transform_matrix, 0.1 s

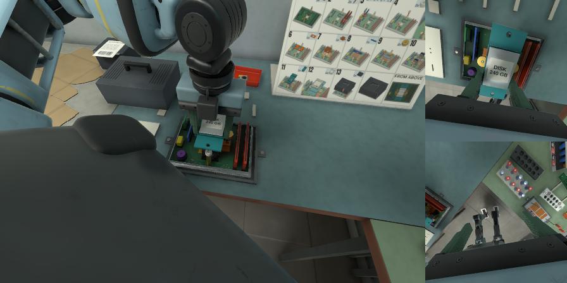R 387 -192 316, 0 0 -100, 0 -100 0, 110. L 378 223 100, 0 1 -100, 54 -84 -1, 58. Base. Head 43 54. Camera 197 50 399, 43 40 -81, 69 -73 0
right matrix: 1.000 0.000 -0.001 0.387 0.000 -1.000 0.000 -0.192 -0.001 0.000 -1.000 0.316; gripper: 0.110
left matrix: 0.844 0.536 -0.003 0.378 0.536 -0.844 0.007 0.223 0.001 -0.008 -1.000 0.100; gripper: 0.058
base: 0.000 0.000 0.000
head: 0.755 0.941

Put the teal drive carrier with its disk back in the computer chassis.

left matrix: 0.838 0.545 -0.005 0.377 0.545 -0.838 0.006 0.222 -0.001 -0.008 -1.000 0.094; gripper: 0.053
base: 0.000 0.000 0.001
